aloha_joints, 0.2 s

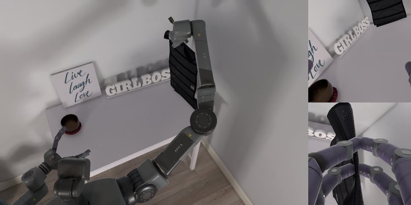R joints -17 113 35 57 -87 69 -120, 680 -746 569, 63 -37 -68, -1 -89 46, 0, tips 22 -4 176, 22 8 177, -22 3 173, -22 -16 173. L joints 15 63 -52 134 -17 1 132, 514 -44 248, 47 -88 -7, -82 -41 -39, 151, tips 22 88 176, 22 -88 176, -22 -88 176, -22 88 176. Torso joints 580. Camera -354 -99 1468, 58 -27 -77, -44 -90 -1
[0.266, 1.101, -0.911, 2.331, -0.300, 0.012, 2.298, 1.00, 0.022, 0.088, 0.176, 0.022, -0.088, 0.176, -0.022, -0.088, 0.176, -0.022, 0.088, 0.176, -0.292, 1.981, 0.603, 0.993, -1.512, 1.206, -2.092, 0.00, 0.022, -0.004, 0.176, 0.022, 0.008, 0.177, -0.022, 0.003, 0.173, -0.022, -0.016, 0.173, 0.580]

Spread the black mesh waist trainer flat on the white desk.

[0.263, 1.101, -0.909, 2.332, -0.300, 0.012, 2.297, 1.00, 0.022, 0.088, 0.176, 0.022, -0.088, 0.176, -0.022, -0.088, 0.176, -0.022, 0.088, 0.176, -0.238, 1.911, 0.565, 1.137, -1.545, 1.226, -1.978, 0.00, 0.022, 0.027, 0.157, 0.022, -0.036, 0.147, -0.022, -0.031, 0.150, -0.022, 0.016, 0.155, 0.580]
